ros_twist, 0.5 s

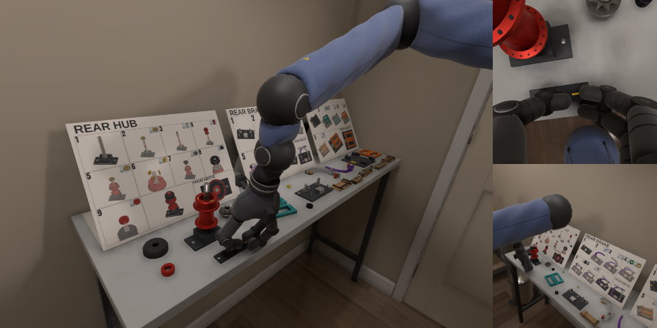R 723 -293 13, 22 -9 -97, -58 -82 -6, 9, tips 0 -16 159, 15 15 160, -15 15 160. Base. Camera 548 162 421, 34 -86 -38, -92 -39 7

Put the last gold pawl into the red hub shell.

twist: {linear: {x: 0.000, y: 0.001, z: -0.003}, angular: {x: 0.00, y: 0.00, z: 0.00}}
gripper: {position: 0.000}
thumb: {thumb_x: 0.000, thumb_y: 0.011, thumb_z: 0.000}
index: {index_x: 0.000, index_y: -0.010, index_z: 0.000}
middle: {middle_x: 0.000, middle_y: -0.010, middle_z: 0.000}
cmd_vel: {linear: {x: 0.000, y: 0.000}, angular: {z: 0.000}}
